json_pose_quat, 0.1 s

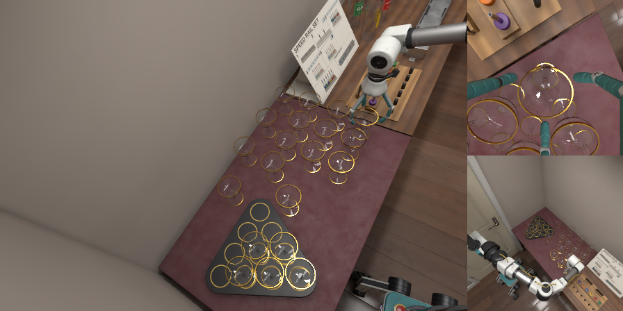R 406 -609 121, 0 0 -100, -34 94 0, 98, tips 0 -55 199, 48 28 200, -48 28 200. Base. Camera 412 174 1069, 37 -41 -83, -90 -40 -20
{"arm": {"position": [0.406, -0.609, 0.121], "rotation": [0.001, 0.173, -0.985, 0.000], "gripper": 0.098, "thumb": [0.000, -0.055, 0.199], "index": [0.048, 0.028, 0.200], "middle": [-0.048, 0.028, 0.200]}, "base": [0.000, 0.000, 0.000]}

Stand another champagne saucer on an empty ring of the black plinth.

{"arm": {"position": [0.405, -0.609, 0.115], "rotation": [0.000, 0.173, -0.985, 0.001], "gripper": 0.099, "thumb": [0.000, -0.056, 0.199], "index": [0.049, 0.028, 0.200], "middle": [-0.049, 0.028, 0.200]}}
